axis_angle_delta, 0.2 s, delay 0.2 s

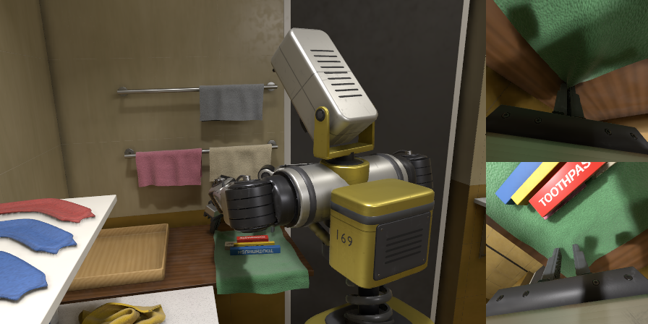R 526 -78 37, 0 0 -100, 73 69 0, 23. L 662 91 15, 31 16 -94, -46 89 0, 3. Base. Camera -528 501 571, 89 -41 -23, -42 -91 -3

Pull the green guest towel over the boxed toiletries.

right position: 2.6 -2.9 1.0; rotation: -0.64 -0.44 -0.63 11.9; gripper: 5.1
left position: 0.0 0.1 -0.2; rotation: 0.60 0.64 0.47 0.1; gripper: 0.0
base: 0.0 0.0 0.0
